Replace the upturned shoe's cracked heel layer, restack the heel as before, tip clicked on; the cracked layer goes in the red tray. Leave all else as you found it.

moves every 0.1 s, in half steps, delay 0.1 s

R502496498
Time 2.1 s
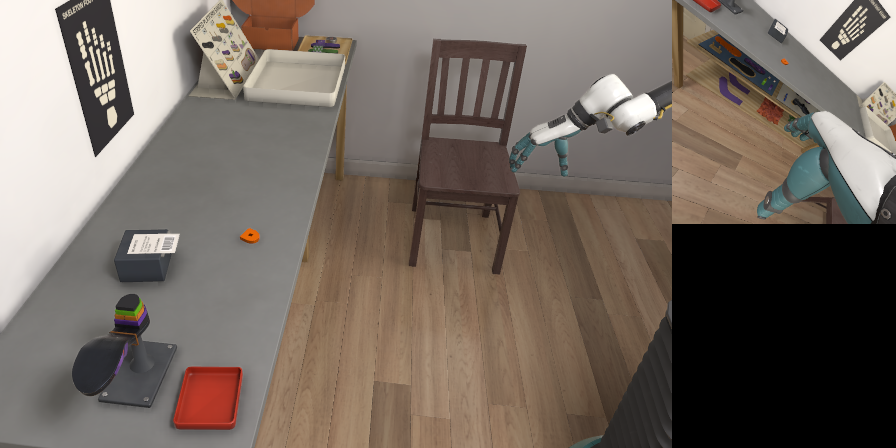C537 R628676541500600500402500519096t515488623i521606624m504606625r487607622l472604602e732612545

R502490498
R504476497e504484501
R503458495500500502500e504462497
R503442495e504442491
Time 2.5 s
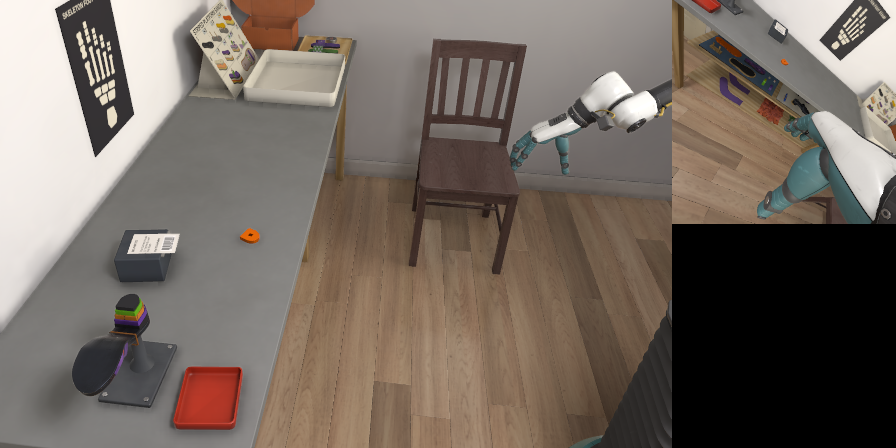C537 R628674541500600500402500519096t515488623i521606624m504606625r487607622l472604602e732611545

R501442496e499434484
R500444498e497436484
R500450498e496444491
R500456498e497450495
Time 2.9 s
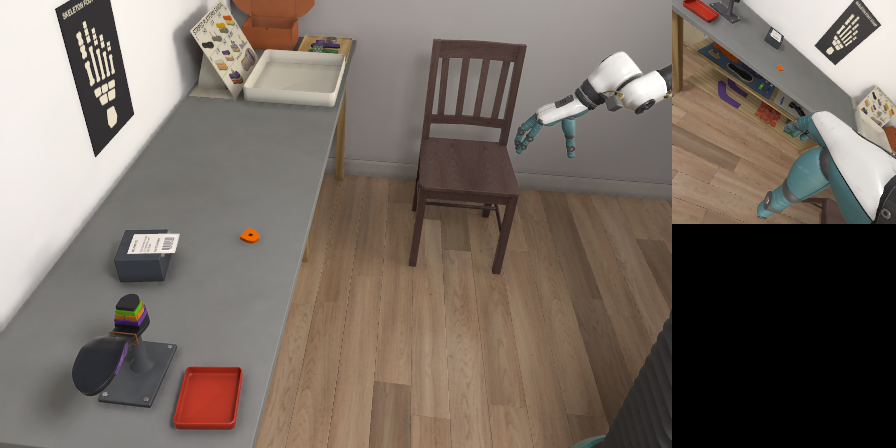C537 R628663541499600500402499519096t515488623i521606624m504606625r487607622l472604602e732597541

R500456498e497450495
R500456498e497450495
R499458496e495452497
R500464498e495458503
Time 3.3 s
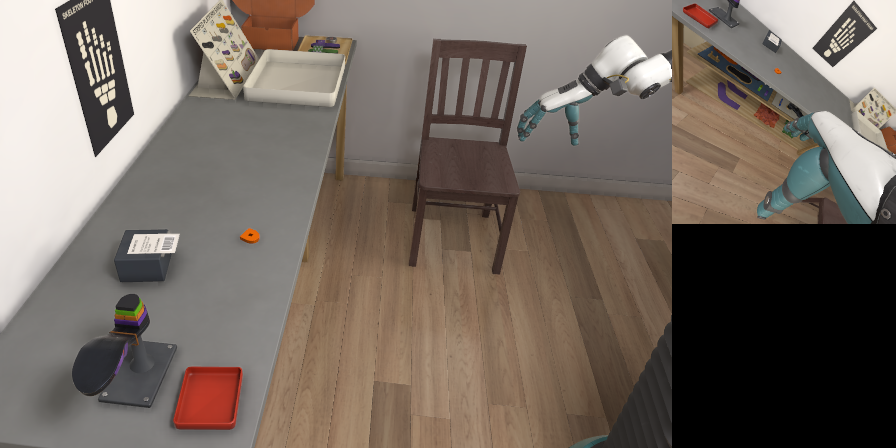C537 R628654541500600500402500519096t515488623i521606624m504606625r487607622l472604602e731585538

R500480498e494476511
R498492498500500500500e496492511
hold
hold
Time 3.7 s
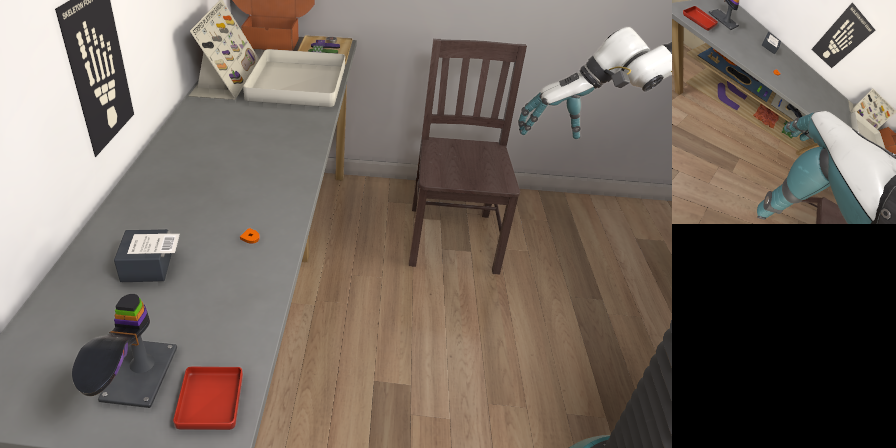C537 R628651541500600500402500519096t515488623i521606624m504606625r487607622l472604602e730579538

hold
hold
hold
B502500502
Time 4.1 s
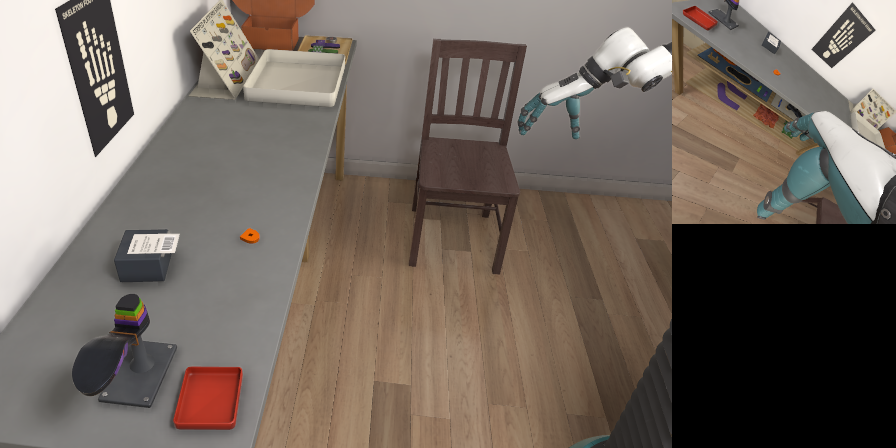C537 R628651541500600500402500519096t515488623i521606624m504606625r487607622l472604602e730579538

R502496498 B506499505
B511498508
B516497511
B521496515
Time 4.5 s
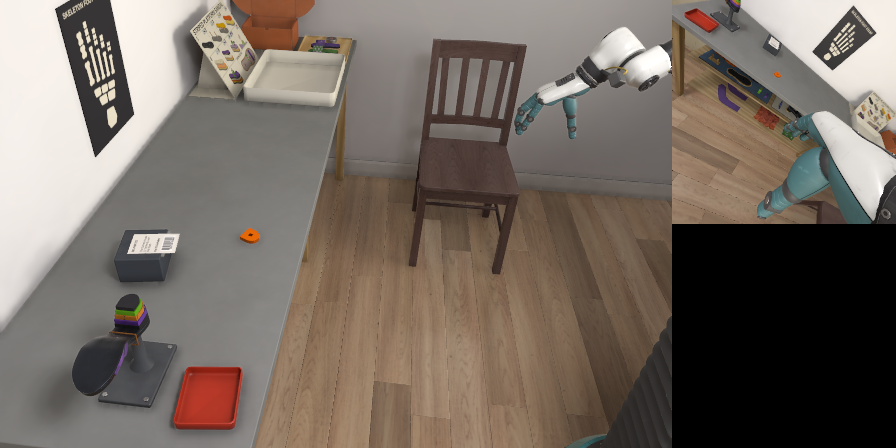C537 R624651540500600500402500517096t515488623i521606624m504606625r487607622l472604602e727579539

B525496518
B529495521
B533495524
B536494527
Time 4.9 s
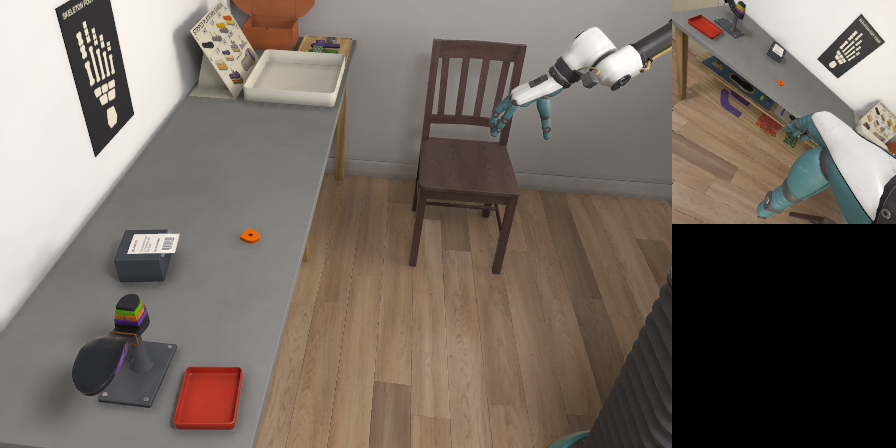C537 R608651539500600500401500512096t515488623i521606624m504606625r487607622l472604602e712579543

B540494530
B544493533
B548493535
B549493537
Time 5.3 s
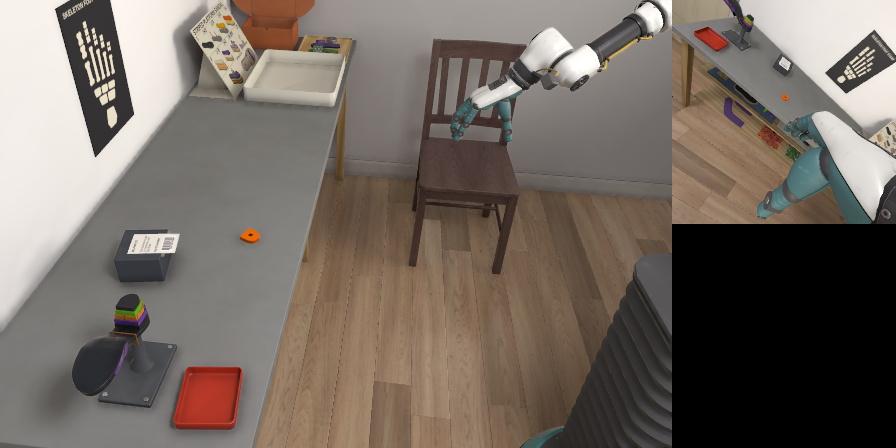C537 R584651533500600500400500503096t515488623i521606624m504606625r487607622l472604602e688579546

B552492538
B553492539
B556492541
B556492542
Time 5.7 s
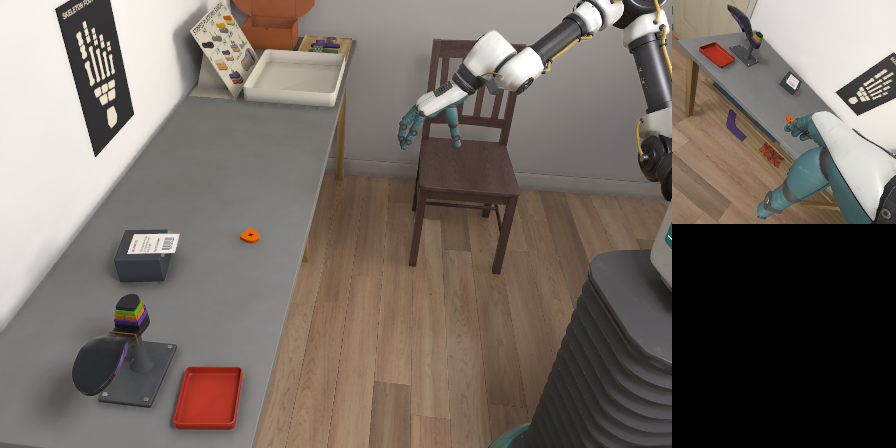C537 R553651524500600500400500492096t515488623i521606624m504606625r487607622l472604602e656579548

B557492542
B558492543
B557492542
B557491542
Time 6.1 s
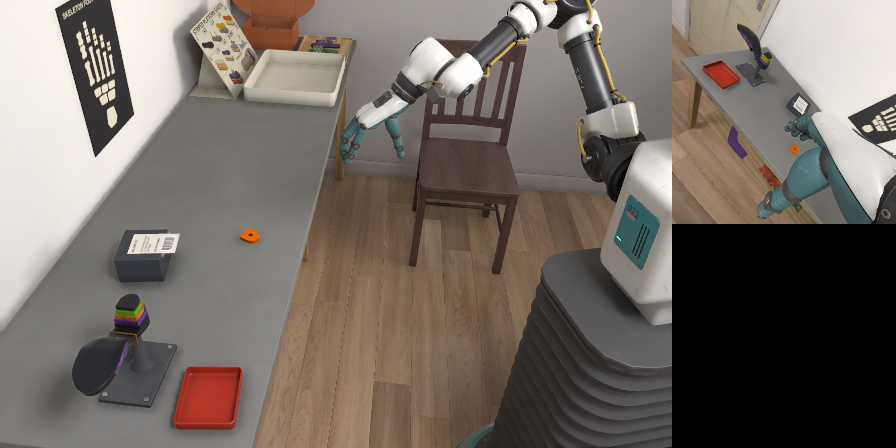C537 R521651509500600500402500480096t515488623i521606624m504606625r487607622l472604602e621579546

B556491541
B556492541
B554492540
B551493538
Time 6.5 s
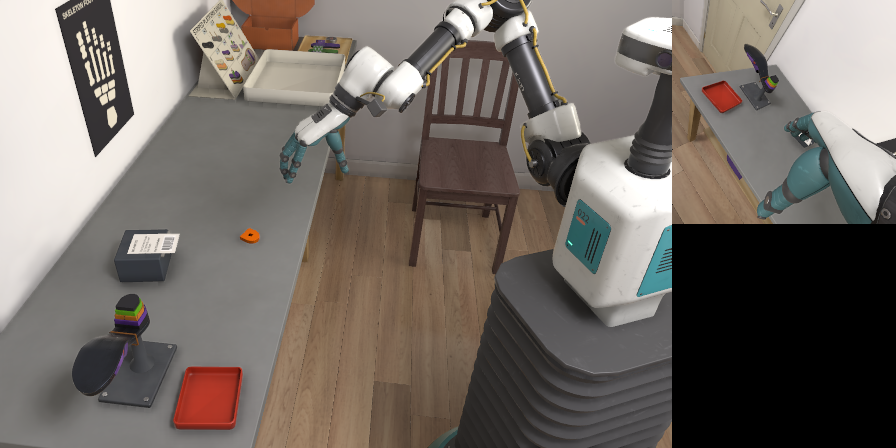C537 R491651492500600500405500469096t515488623i521606624m504606625r487607622l472604602e586579540

B549493537
B547493535
B544493533
B541494530
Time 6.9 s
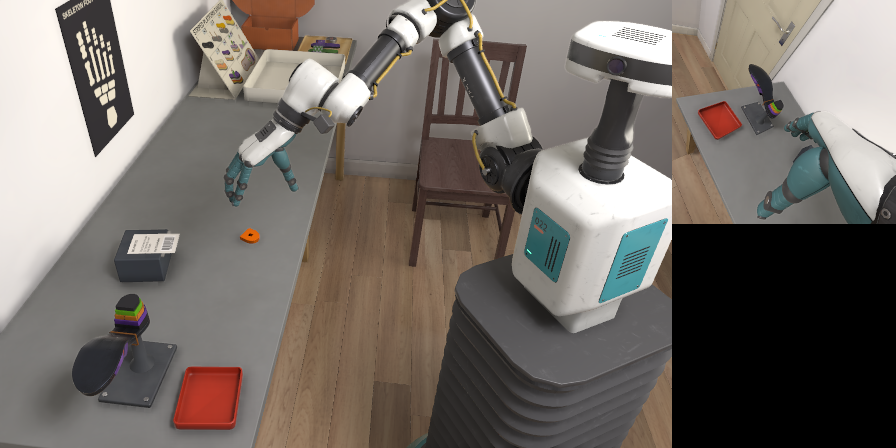C537 R467651473500600500409500459096t515488623i521606624m504606625r487607622l472604602e556579531

B537494527
B533494524
B528495521
B525496518
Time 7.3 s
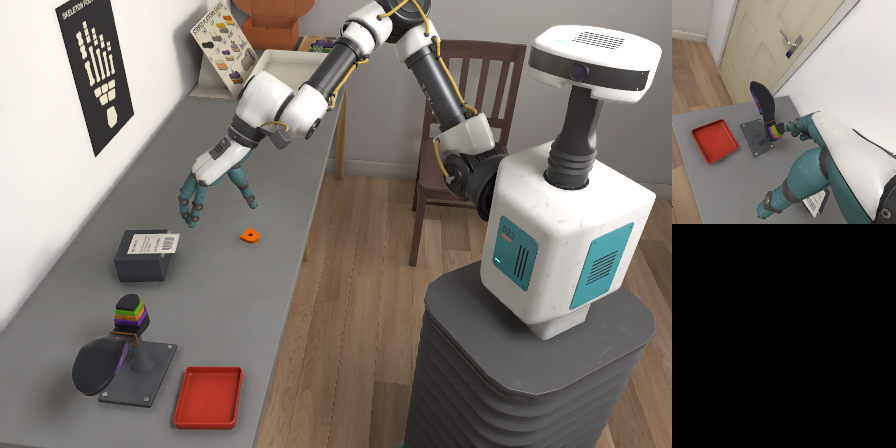C537 R451651459500600500412500453096t515488623i521606624m504606625r487607622l472604602e534579522

B521497516
B516497512
B511498509
B506499505
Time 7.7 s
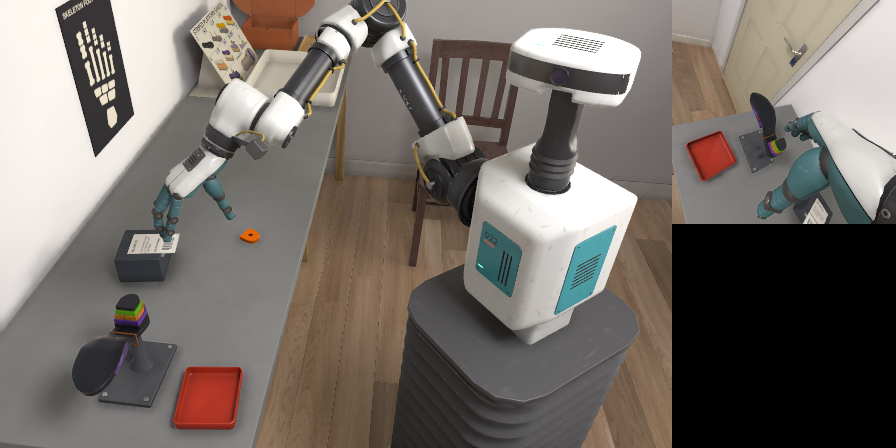C537 R442651450500600500414500449096t515488623i521606624m504606625r487607622l472604602e522579516

hold
hold
hold
hold
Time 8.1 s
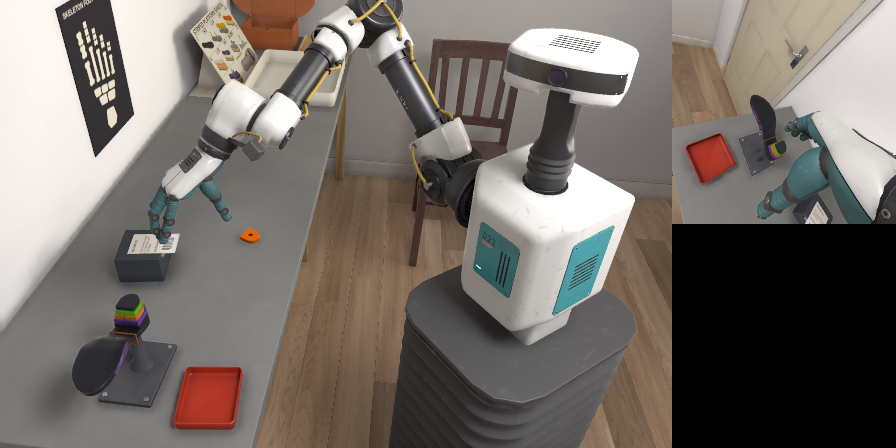C537 R442651449500600500414500448096t515488623i521606624m504606625r487607622l472604602e520579515

hold
hold
Ri501500500r500495501
Rm501500500r500472499l501485506
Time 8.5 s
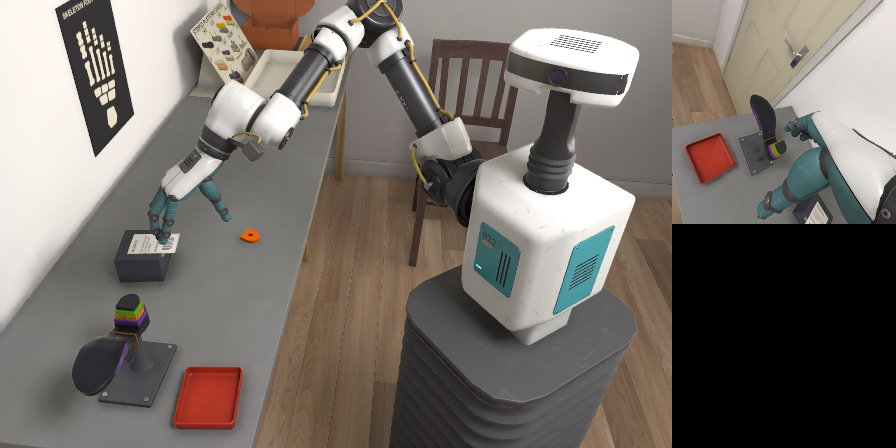C537 R442651449500600500414500448096t515488623i521606624m504606625r487607622l472604602e520579515

Ri502500500m502500500r501440477l505454502
Rr502442452l507437477
Rr505468448l506454454
Rr502494469l504483458
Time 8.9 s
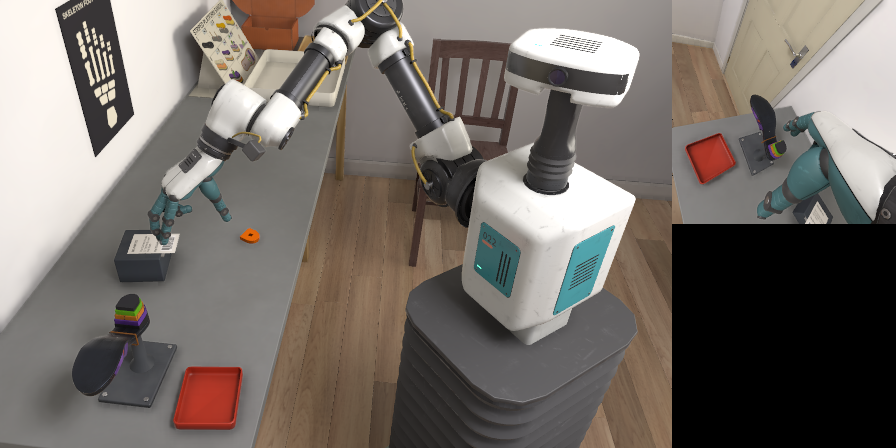C537 R442651449500600500414500448096t515488623i523605624m506606625r490542587l477545593e520579515

Rr500500489l501499481
Rl500501494
Rr500500498l501500498
R502494500r500500499
R498492500498500502500l500500499
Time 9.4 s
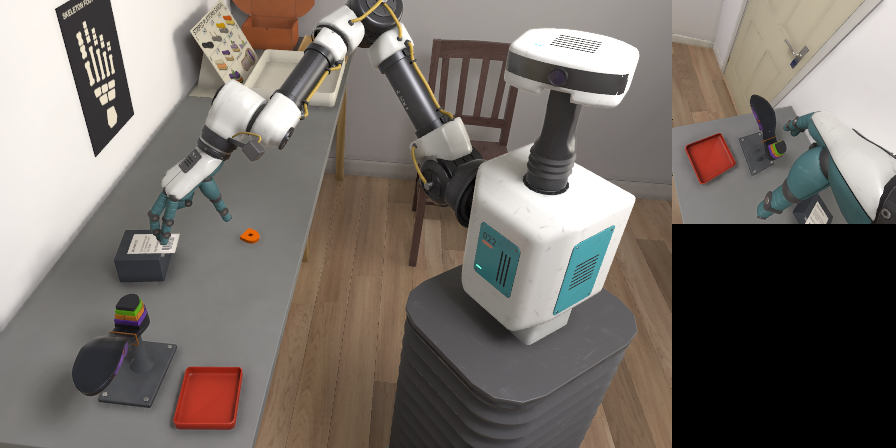C537 R442651449500600500414500448096t515488623i523606624m506606625r490540567l478539561e520579515

R492486502497500505500
R487484505493500506500
R483478508493500508500
R479476508492500510500
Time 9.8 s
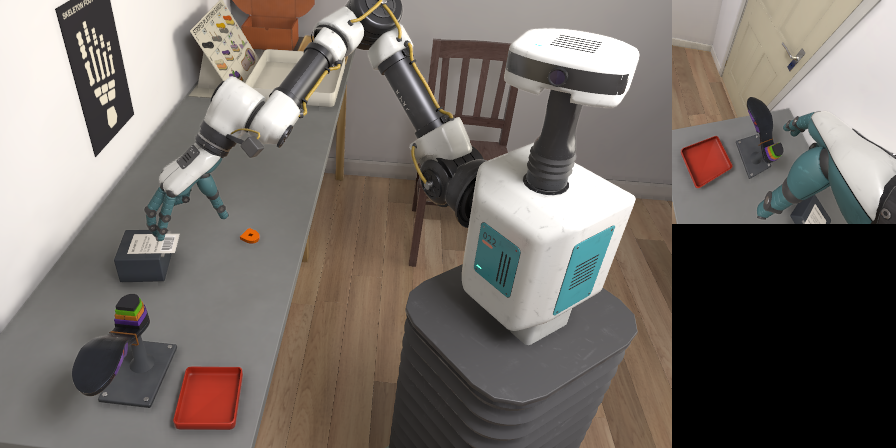C537 R440649449498600497414497449096t515488623i523606624m506606625r490540566l478539560e519581517

R476472511490500512500
R470468514488500513500
R467466519486502513500
R464464524487502515500
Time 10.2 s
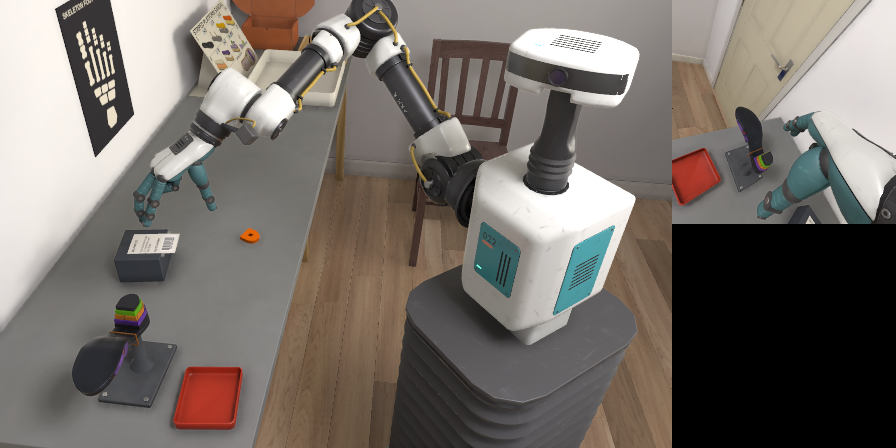C537 R434644452490599491415487449096t515488623i523606624m506606625r490540566l478539560e519587524

R463464526485504515500
R459464531483504518500
R458466533483504518500
R457470538484506520500
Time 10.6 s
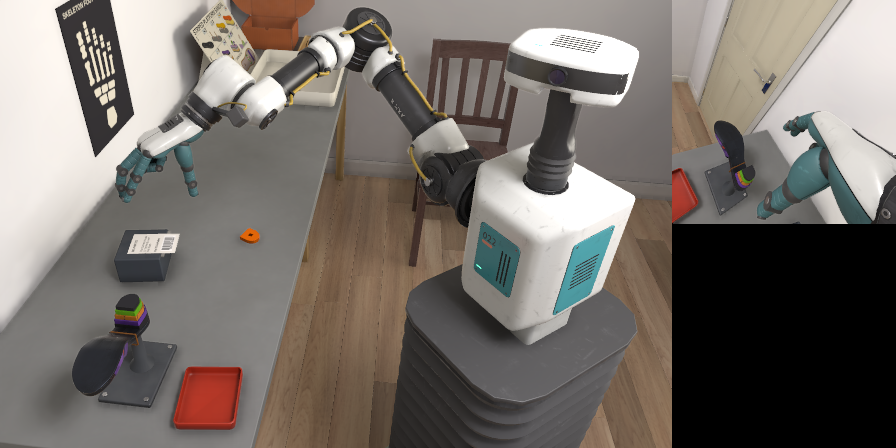C537 R426638457480596480416473453096t515488623i523606624m506606625r490540566l478539560e517598532

R454472542484508520500
R452478545483510518500
R451484549485512517500
R450492553489516515500
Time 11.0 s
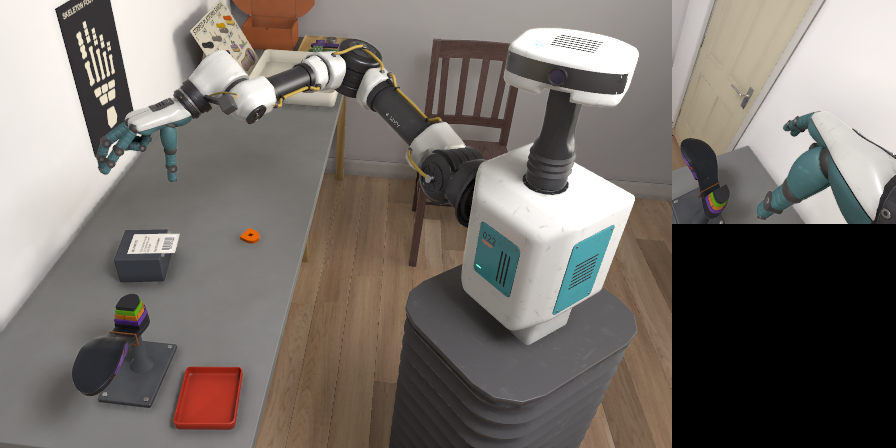C537 R416632465467590471418457461096t515488623i523606624m506606625r490540566l478539560e514616538

R447502560490518512500
R446514562492522510500
R448528562495524507500e469614480
R449538560498526502500e467608470
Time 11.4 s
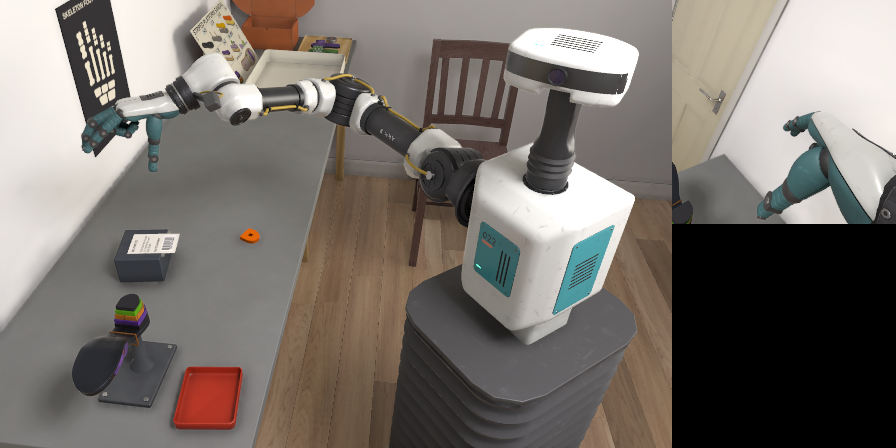C537 R405633477455584469419447475096t515488623i523606624m506606625r490540566l478539560e510635539

R452550555500526498500e467600460
R457560548501526494500
R461572539502526489500
R467574527503524485500
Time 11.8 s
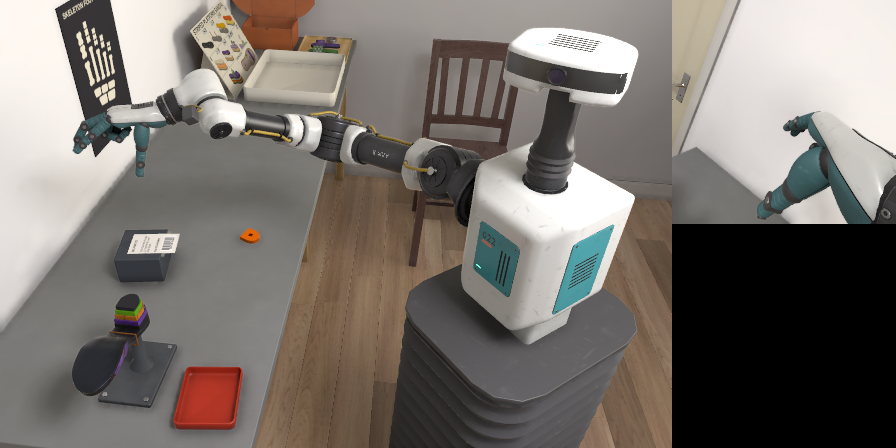C537 R394643489451584476415448490096t515488623i523606624m506606625r490540566l478539560e504655531

R472580512505522483500
R479580498504520481500
R485578485504518479500
R492574473505516476500
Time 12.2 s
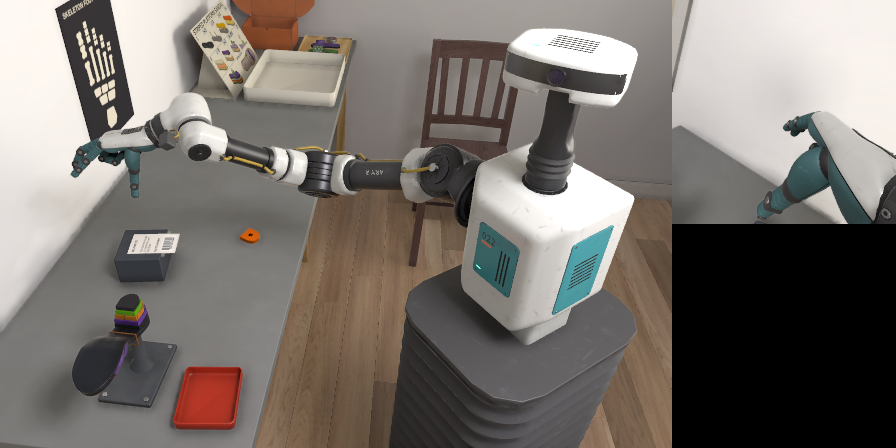C537 R388660493458590484409458503096t515488623i523606624m506606625r490540566l478539560e497670517

R496570460505514476500
R500564453506510478500
R505558448506508478500
R511550445506506478500
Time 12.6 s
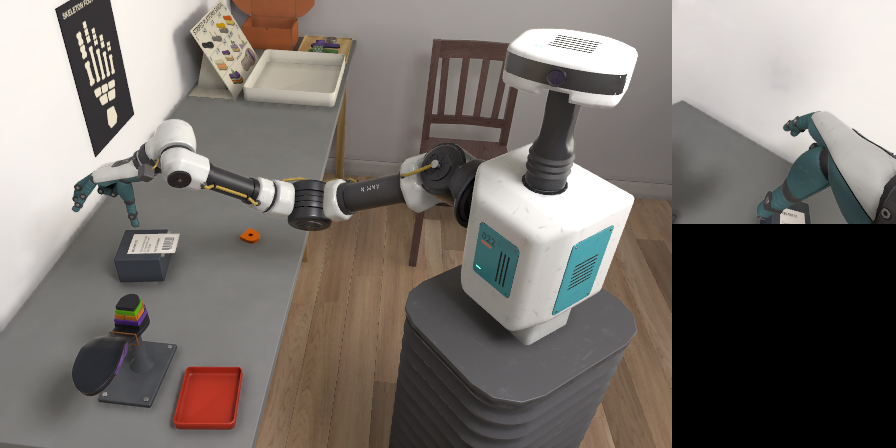C537 R387675486472596490404473511096t515488623i523606624m506606625r490540566l478539560e492678500

R512542440506504478500
R514532442506502480500
R517526443507500482500
R518522447505500485500
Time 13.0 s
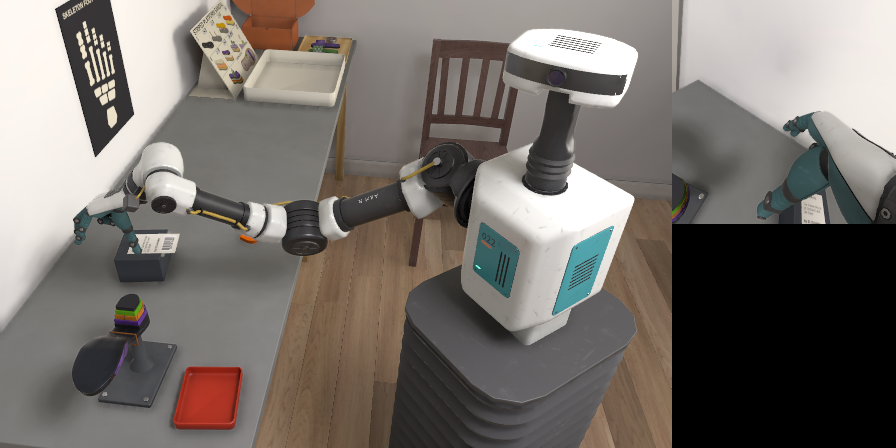C537 R389685475486599495402487513096t515488623i523606624m506606625r490540566l478539560e489681485

R516516452505500487500
R516512458504500489500
R513506465504500491500
R511504473503500493500
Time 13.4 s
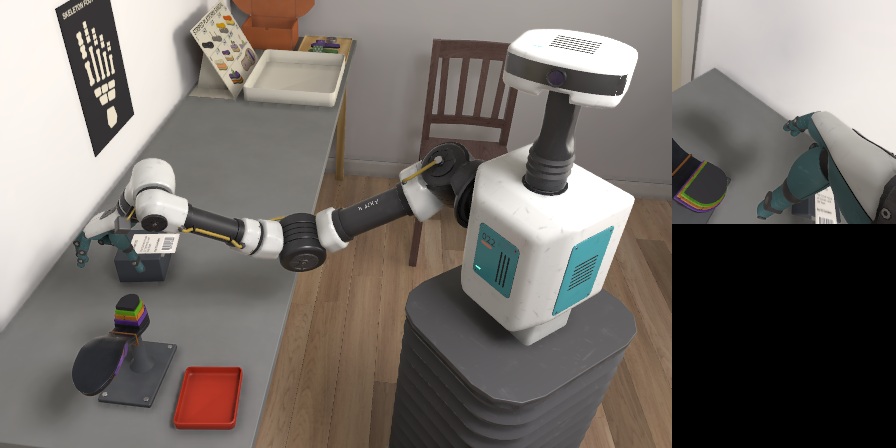C537 R393689466496600498401496512096t515488623i523606624m506606625r490540566l478539560e488681474

R508500480501498496500
R508498490502498498500
hold
R504496499
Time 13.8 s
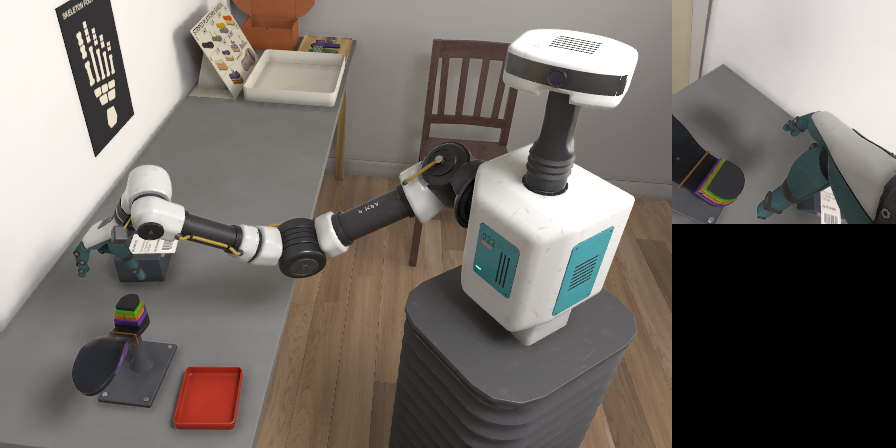C537 R394690462500600500401500512096t515488623i523606624m506606625r490540566l478539560e488681470

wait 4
R504494499
R506492499
hold
hold
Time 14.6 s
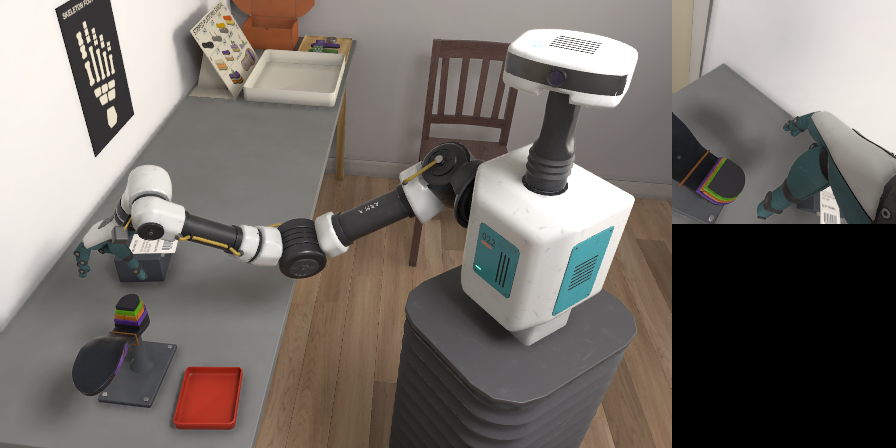C537 R394690461500600500401500511096t515488623i523606624m506606625r490540566l478539560e488681470

hold
R513490485500504500500t500508501i500489501m500492500
R524484466500506500500t500512501i500485501m500488500
R538486445500508500500t500513501i501487500m500488500
R544494436500510500500t500512500i501489500m500488500
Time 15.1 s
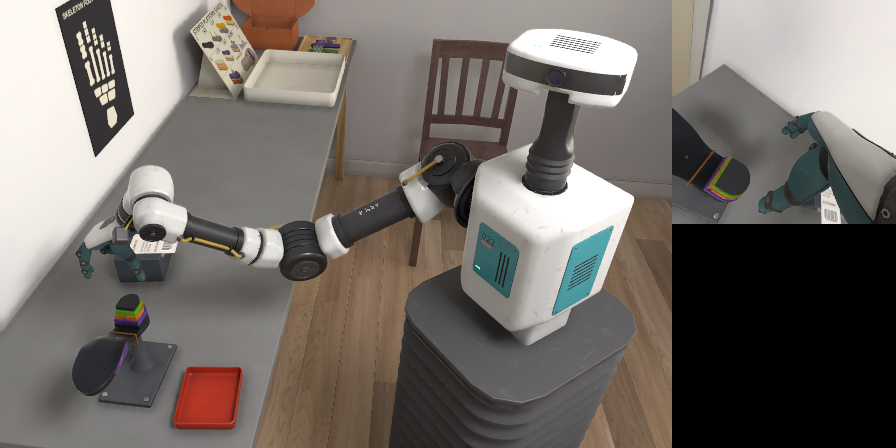C537 R396689459500600500401500514087t515495624i523595626m506599625r490540566l478539560e488682468

R539506443500508500500t500512500i500495500m500488500
R528510459500506500500t500505500i500495500m500494500
R515508483500504498500t500505500i500496500m500495500
Rt500504500i500497500m500498500
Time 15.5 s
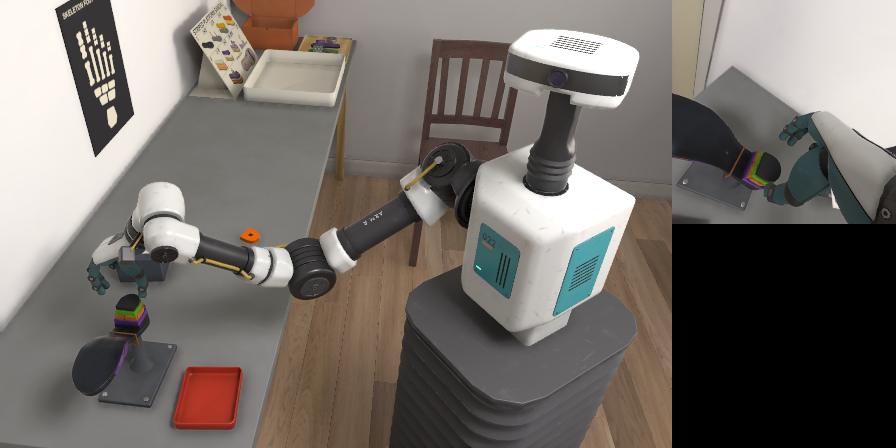C537 R403690448500600500402500519062t515509624i524585625m506585625r490540566l478539560e492686460

Rt501515499i499493500m500493499r500500498l501501498
Rt500504500i500497500m500497500r500500499l501500499
Rt500497500i500501500m501500500r500500501
R504504499r500500501l500500501
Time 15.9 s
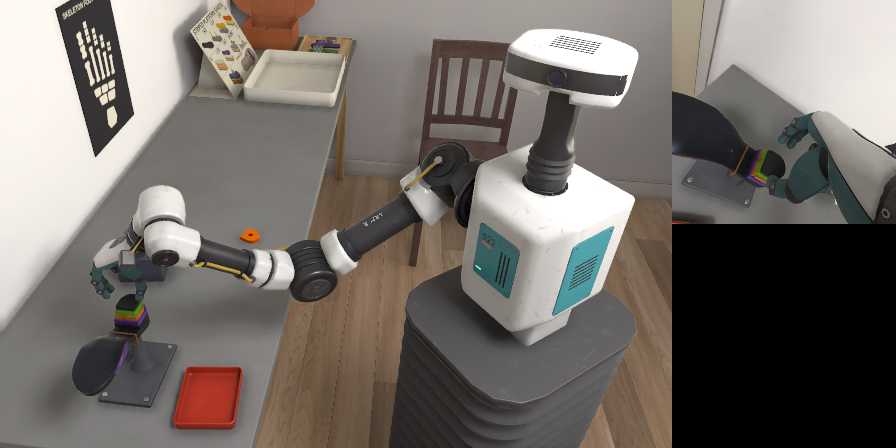C537 R404690447501600500402501520046t516518624i523579625m506580625r490540565l479539559e492686459

R504522499500500502500i500502500
R502536500
R502536500
R502526500
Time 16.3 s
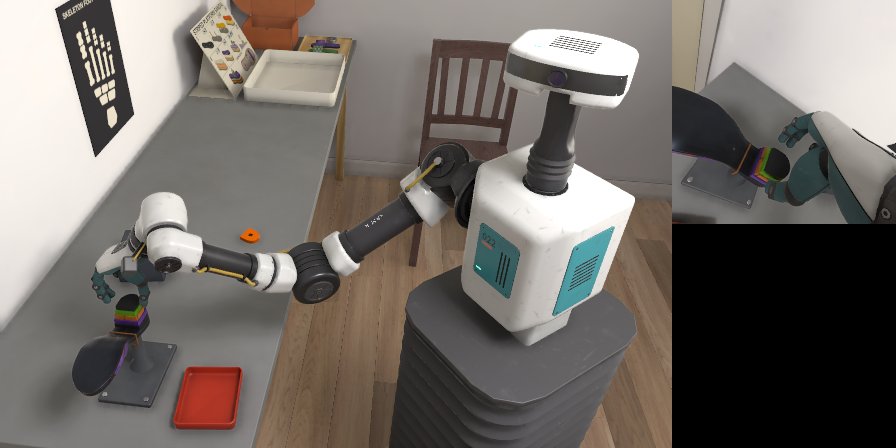C537 R404695447500600500402500520055t515512624i524582625m507582625r490540566l479539560e494689460

R504512499
hold
hold
hold
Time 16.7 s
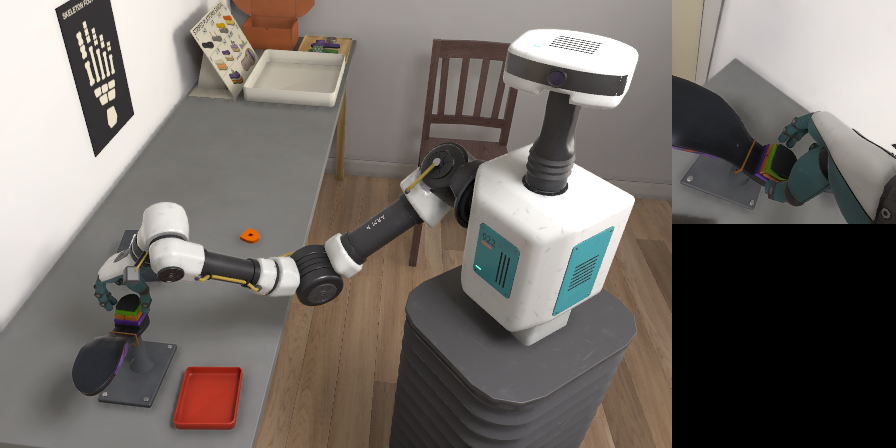C537 R404699447500600500402500520055t515511624i524582625m507582625r490540566l479539560e495690461

Rt500506500i500495500m500495500
hold
Ri500495500m500495500
Rt500504500i500495500m500495500
Rt500504500i500495500m500495500
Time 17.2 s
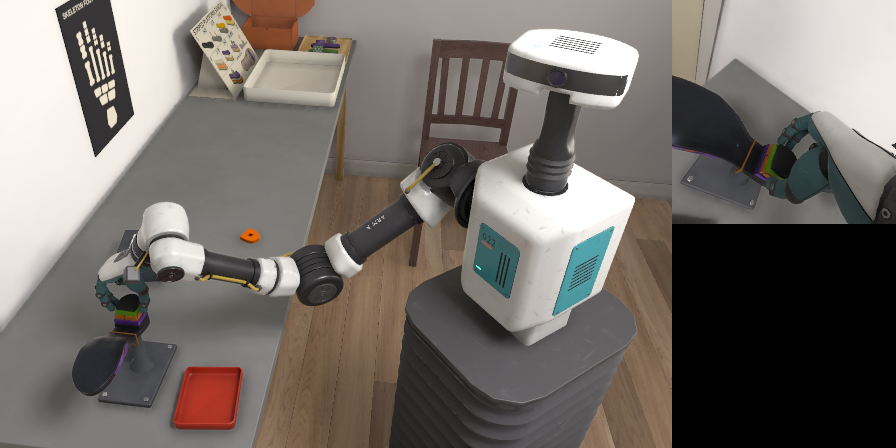C537 R404699447500600500402500520045t515517624i524577625m507577625r490540566l479539560e495690461

Ri500495500m500495500
Rt500504500i500495500m500495500
Rt500501500i500499500m500499500
Rt501514497i499493498m499494498r500500499l500500499
Rt502529491i498487496m499487495r500500497l500500497
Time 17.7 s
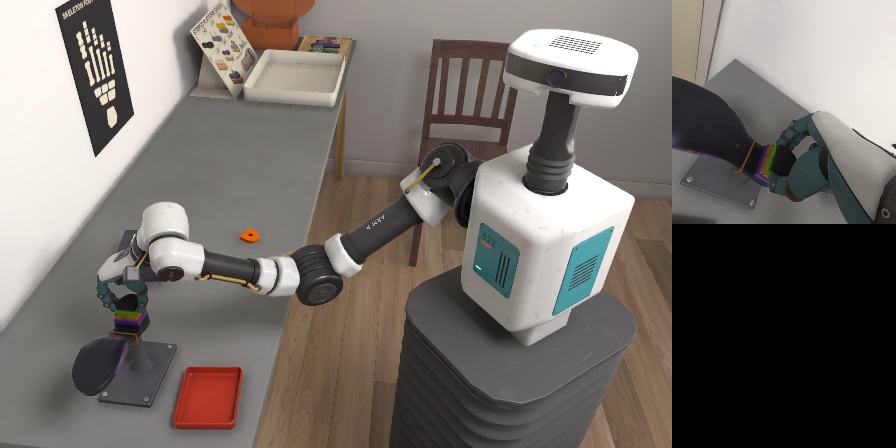C537 R404699447500600500402500520038t515519625i524572626m507572626r490540566l479539560e495690461

Rt503537487i498481495m499482493l501500497
R504490499r500500497
R502486500t504536487i498480495m499481493r500500497l501501497
R502482500i498480494
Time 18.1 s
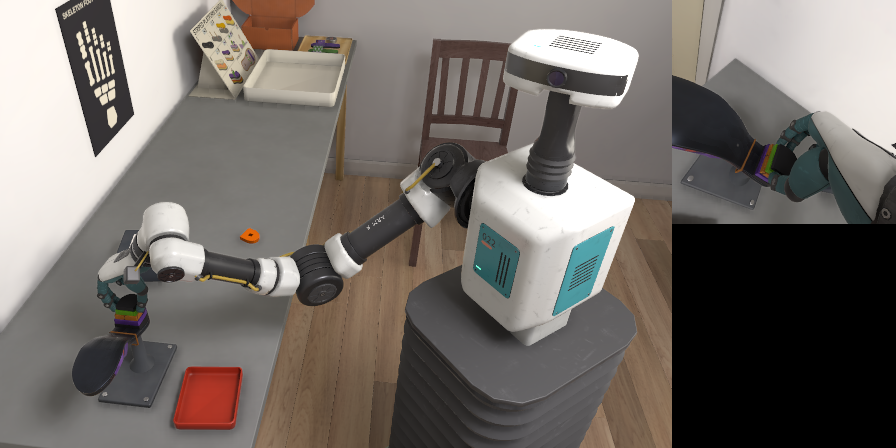C537 R404699447500600500402500520034t515522624i524572625m506572625r490540563l479539557e495690461

R504478499r500500497l500500498
R504474499t504537486m500482493r500500497l500500498
R504470499
R504468499
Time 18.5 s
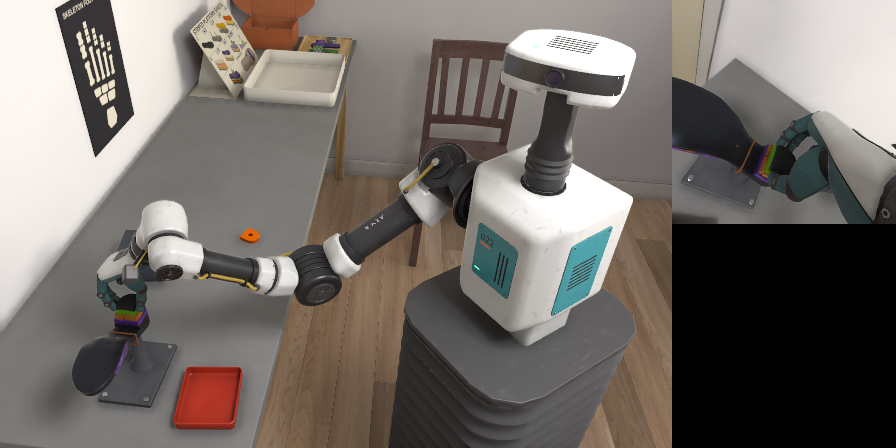C537 R404698447501600500402501520034t515522624i524571625m506571625r491540559l479540554e495690460

R504472499t502536486i498478494m499480492r499501498l500501498
R502490500
hold
R502500500t504537485i497481494m500482493r500502499l500501499
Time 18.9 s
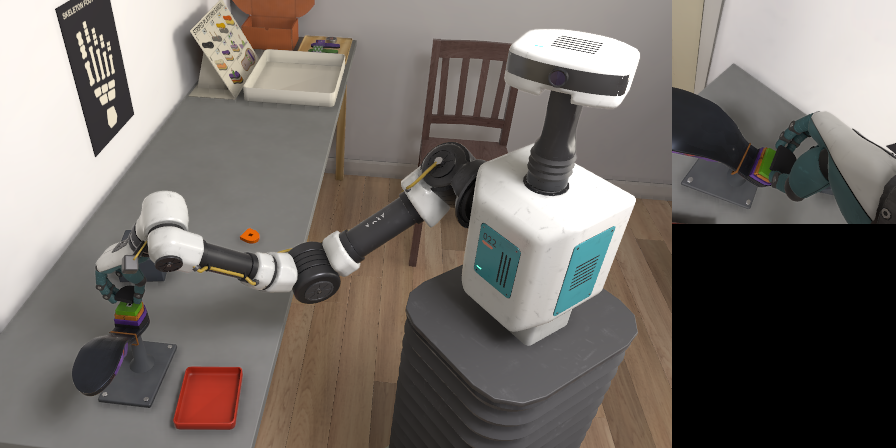C537 R404693447499600500402500520029t515524624i524568625m505568625r490541557l479541552e493688460

hold
hold
hold
R504502497
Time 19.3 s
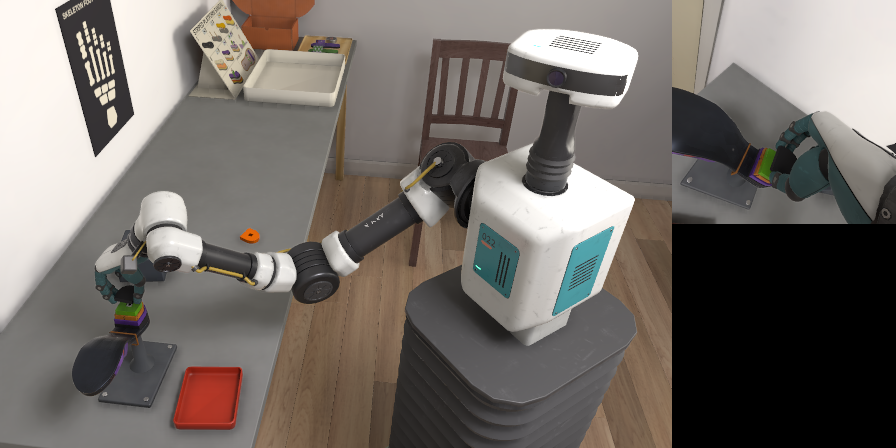C537 R404693447500600500402500520029t514524624i523568625m506568625r490542556l478542551e493688460

R505508495
R505512497
R504508497
hold
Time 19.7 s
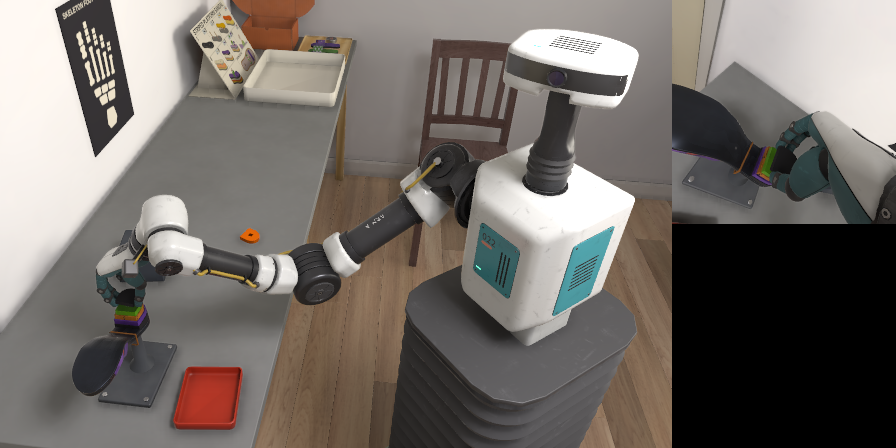C537 R404695447500600500402500520029t514524624i523568625m506568624r490542556l478542551e494689460

R504498499
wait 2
R502496500
Rt502520495i499490498m500491498
Rt500501500i500499500m500499500
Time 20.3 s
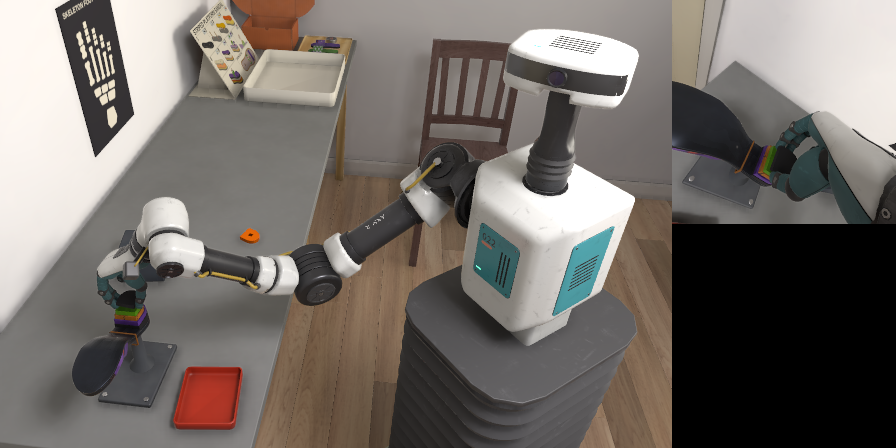C537 R404696447500600500402500520029t514524624i523568625m506568624r490542556l478542551e494689460

Rt500498500i500502500m500502500
Rt500497500i500504500m500504500
Rt501491500i500510500m500511500r500499502l500499501
Rt501490500i500510500m500511500r500497503l501497503
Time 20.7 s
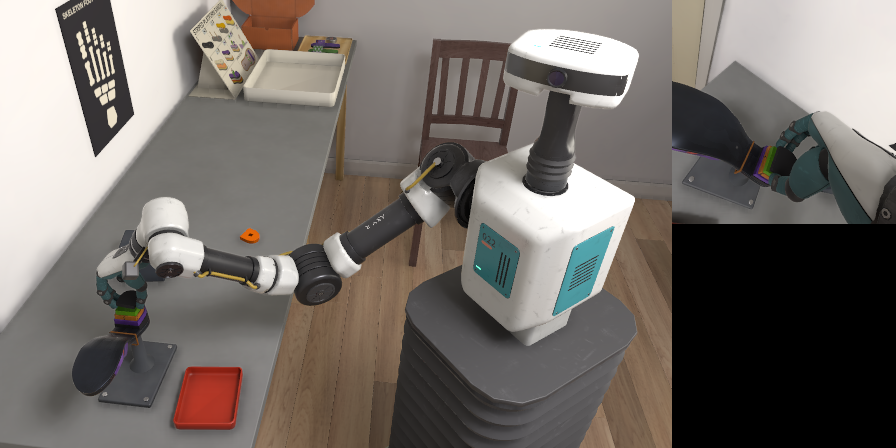C537 R404696447500600500402500520034t514521624i524570626m506571625r490542556l478542551e494689460

Rt501494500i500506500m500505500r500498506l501498505
Rt500499500r500499504
R502502500t500502500m500499500r500500503l500500502
R500514502r500500502l500500503
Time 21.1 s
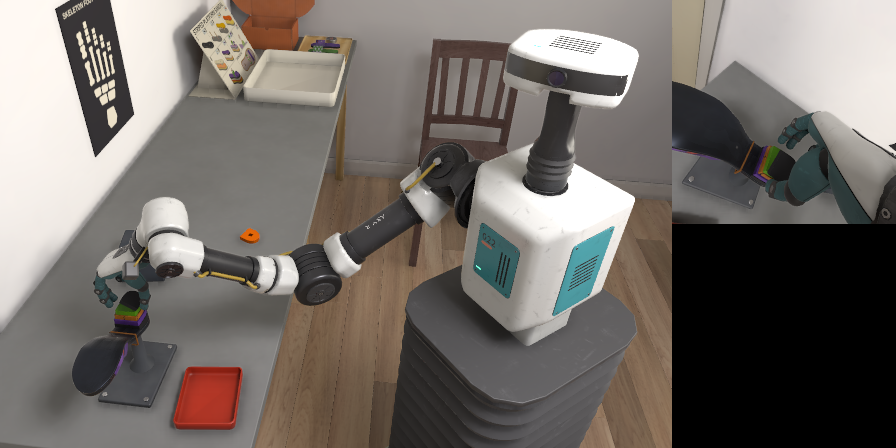C537 R404696447500600500402500520051t515513624i524579626m506579625r490540561l479539555e494689460

R500516502r500500502
R502508502r500500502l500500503
Rr500500502
R504496499r500500502
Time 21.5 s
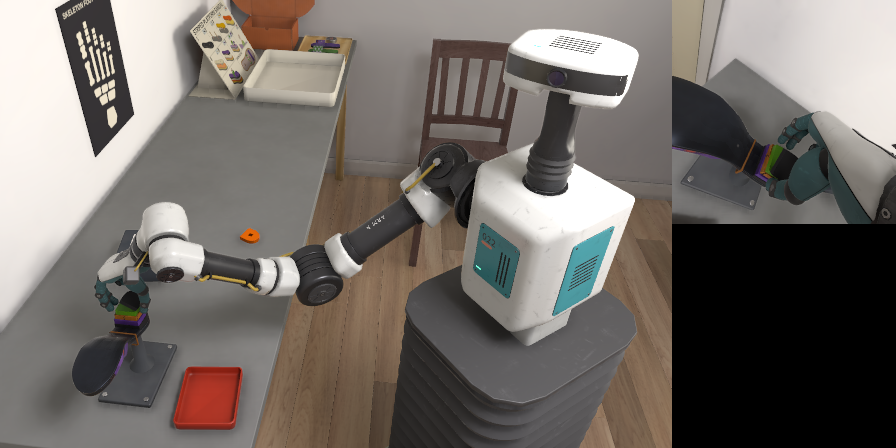C537 R404699447500600500402500520050t515514624i524579626m506579625r490540564l478539558e495690461

hold
hold
R504500499
R504506499
R504508499
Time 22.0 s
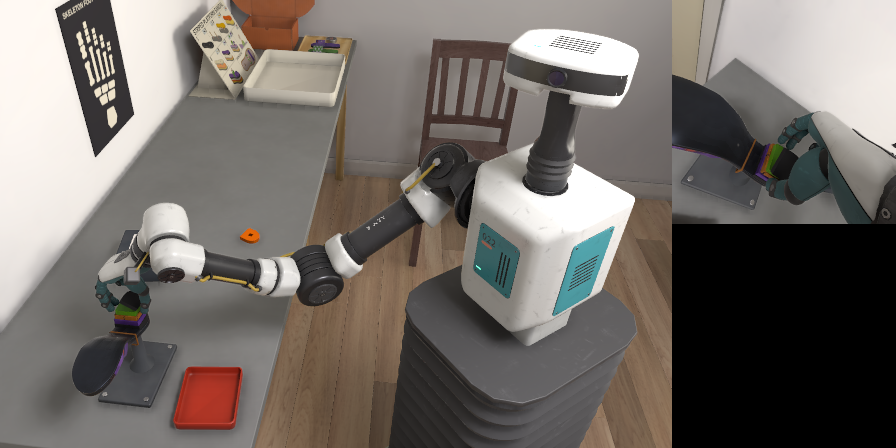C537 R404699447500600500402500520050t515514624i524579626m506579625r490540566l478539559e495691461

R502506500
hold
R500496500
R498492500
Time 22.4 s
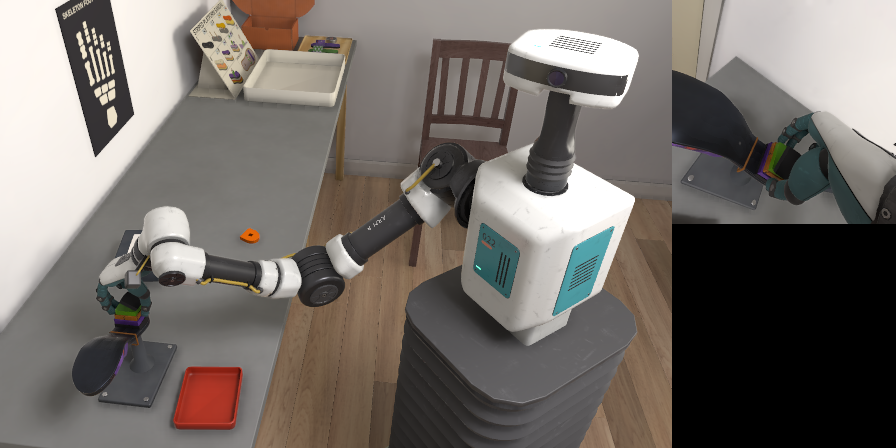C537 R404701447500600500402500520050t515514624i524579626m506579625r490540566l478539559e496691461

R498488500
R500486500
R500486500
R500490500
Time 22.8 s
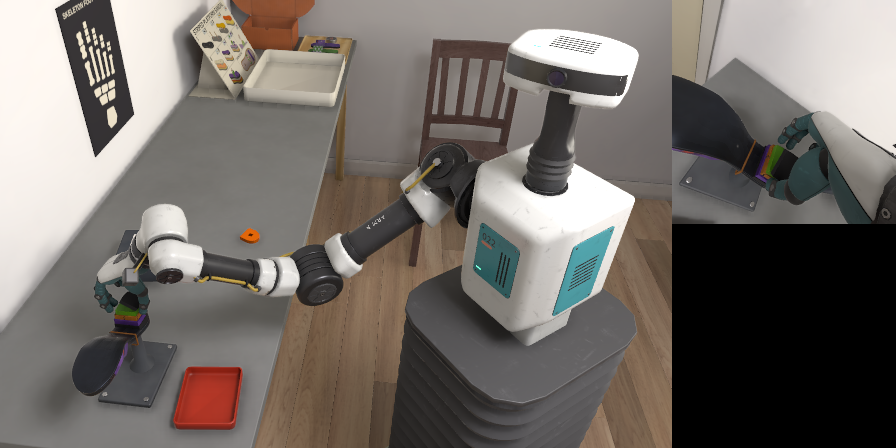C537 R403699448500600500402500520050t515514624i524579626m506579625r490540566l478539559e495690461

R500492500
hold
hold
hold
